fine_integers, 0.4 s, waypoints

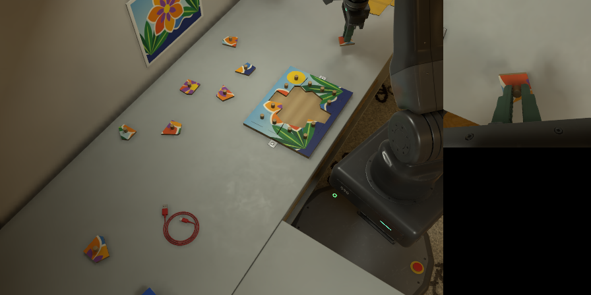R -249 -432 71, -1 -1 -100, -64 -77 1, 11. Base. Camera 653 114 937, -30 -47 -83, -77 63 -8
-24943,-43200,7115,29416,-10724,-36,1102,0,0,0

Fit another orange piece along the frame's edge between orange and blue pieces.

-17983,-43044,7209,25871,-17758,13,0,-13,14,1
